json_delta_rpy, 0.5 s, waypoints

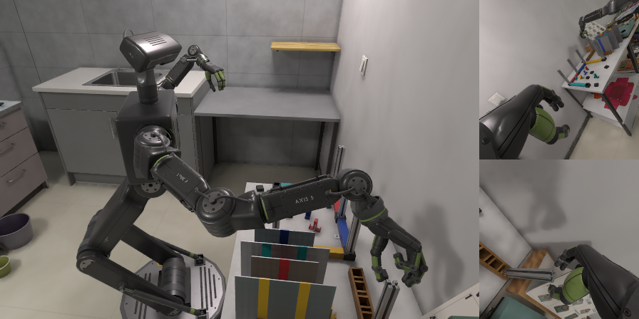R 571 -632 244, -13 -45 -88, 96 -27 0, 39, tips 15 20 124, 23 74 126, 6 74 125, -10 40 66, -22 39 59. L 285 476 336, 22 -27 -94, -60 72 -35, 36, tips 15 -21 124, 24 -73 125, 6 -73 126, -10 -41 66, -22 -39 60. Base. Camera 182 -1022 793, 12 86 -50, 99 -14 0

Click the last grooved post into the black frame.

{"right": {"position": {"x": -0.6, "y": 0.1, "z": -18.9}, "rotation": {"roll": -0.1, "pitch": 0.0, "yaw": 0.1}, "grip": 0.30, "thumb": {"thumb_x": 0.0, "thumb_y": 4.0, "thumb_z": 0.0}, "index": {"index_x": 0.0, "index_y": -7.0, "index_z": 0.0}, "middle": {"middle_x": 0.0, "middle_y": -5.6, "middle_z": 0.0}, "ring": {"ring_x": 0.0, "ring_y": 0.1, "ring_z": -0.4}, "little": {"little_x": 0.2, "little_y": 0.0, "little_z": 0.0}}, "left": {"position": {"x": -0.1, "y": 0.0, "z": 0.0}, "rotation": {"roll": -0.1, "pitch": -0.1, "yaw": 0.0}, "thumb": {"thumb_x": -0.1, "thumb_y": -0.1, "thumb_z": 0.0}, "index": {"index_x": 0.0, "index_y": -0.1, "index_z": 0.0}, "middle": {"middle_x": 0.0, "middle_y": 0.1, "middle_z": 0.0}, "ring": {"ring_x": -0.1, "ring_y": -0.3, "ring_z": -0.5}, "little": {"little_x": 0.3, "little_y": 0.0, "little_z": 0.0}}}
